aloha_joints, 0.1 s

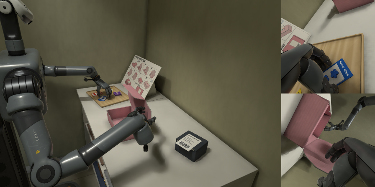R joints 3 40 4 109 111 -61 -149, 580 -206 165, 87 47 -15, -48 88 -2, 50, tips 17 13 124, 27 80 125, 6 80 124, -16 80 121. L joints -5 61 -4 106 77 -57 -30, 500 390 22, 0 0 -100, -77 64 0, 49, tips 16 -12 124, 26 -77 125, 6 -77 125, -15 -76 121. Torso joints 632. Base. Camera 180 -947 681, 39 82 -42, 91 -42 3
[-0.086, 1.066, -0.076, 1.856, 1.350, -0.986, -0.528, 0.51, 0.016, -0.012, 0.124, 0.026, -0.077, 0.125, 0.006, -0.077, 0.125, -0.015, -0.076, 0.121, 0.050, 0.697, 0.064, 1.899, 1.941, -1.057, -2.592, 0.52, 0.017, 0.013, 0.124, 0.027, 0.080, 0.125, 0.006, 0.080, 0.124, -0.016, 0.080, 0.121, 0.632, 0.000, 0.000, 0.000]

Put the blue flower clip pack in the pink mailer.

[-0.085, 1.063, -0.078, 1.851, 1.351, -0.985, -0.532, 0.33, 0.018, -0.028, 0.122, 0.025, -0.068, 0.124, 0.006, -0.072, 0.123, -0.015, -0.074, 0.121, 0.052, 0.697, 0.062, 1.897, 1.940, -1.056, -2.591, 0.52, 0.017, 0.013, 0.124, 0.027, 0.079, 0.125, 0.006, 0.080, 0.125, -0.016, 0.080, 0.121, 0.632, 0.000, 0.000, 0.000]
